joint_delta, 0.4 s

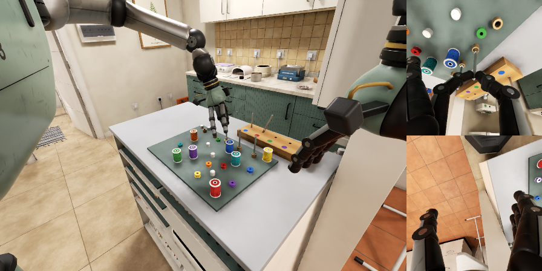R joints 122 40 -119 123 -71 16 80, 446 -190 244, 0 0 -100, 0 100 0, 126, tips 0 -75 145, 23 74 147, 0 74 147, -23 74 147. L joints 97 60 -118 101 -47 1 -5, 569 305 108, 25 -25 -94, 71 71 0, 1, tips 0 10 144, 23 -91 138, 0 -8 146, -23 -95 136. Torso joints 862. Base. Camera 211 -253 422, 36 79 -49, 90 -44 -5

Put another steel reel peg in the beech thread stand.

R500500499498500500498500 L522422516421472557526499t500492496i500509505m500512494r500507505 B500500500
